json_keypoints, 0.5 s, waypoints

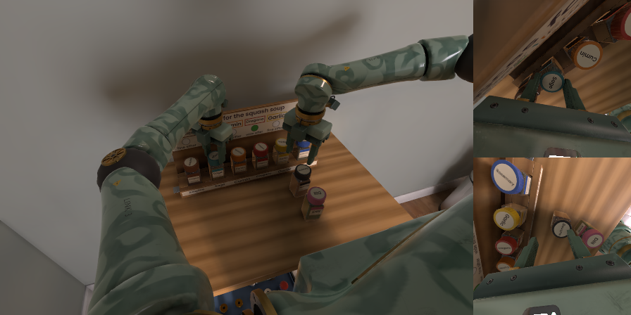R 484 -91 146, 0 1 -100, -87 -49 0, 58. L 586 133 115, 0 -1 -100, -79 -61 0, 44. Base. Camera 60 209 609, 70 -19 -69, -28 -96 -2
{"right": {"points": [484.2, -91.4, 266.3, 518.2, -71.4, 146.5, 450.5, -109.8, 146.1]}, "left": {"points": [585.5, 134.1, 234.9, 560.2, 113.6, 115.0, 611.0, 153.1, 114.8]}, "base": [0.0, 0.0, 0.000]}

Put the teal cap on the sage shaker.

{"right": {"points": [484.4, -91.1, 266.2, 518.4, -71.1, 146.4, 450.7, -109.6, 146.1]}, "left": {"points": [583.6, 133.9, 232.0, 558.0, 141.0, 111.8, 610.4, 125.1, 112.2]}}
